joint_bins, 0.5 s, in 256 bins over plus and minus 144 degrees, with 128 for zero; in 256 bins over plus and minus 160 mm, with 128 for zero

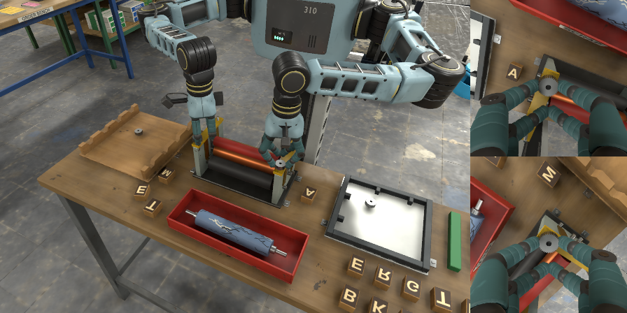R joints 86 29 -83 90 -93 96 22, 499 -98 962, 0 0 -100, -79 -62 0, 19, tips 18 -17 131, 19 18 131, -19 6 127, -19 -6 127. L joints 83 33 -79 95 -95 97 -7, 489 110 961, 0 0 -100, 36 -93 0, 19, tips 18 17 130, 19 -18 131, -19 -6 127, -19 5 127. Torso joints 681. Base. Camera 1025 273 1469, -65 -35 -67, -46 89 -1

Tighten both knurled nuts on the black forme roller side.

129 126 127 123 129 127 178 11 128 128 128 128 128 128 128 128 128 128 128 128 129 130 127 127 129 128 72 9 128 128 128 128 128 128 128 128 128 128 128 128 125 128 128 128
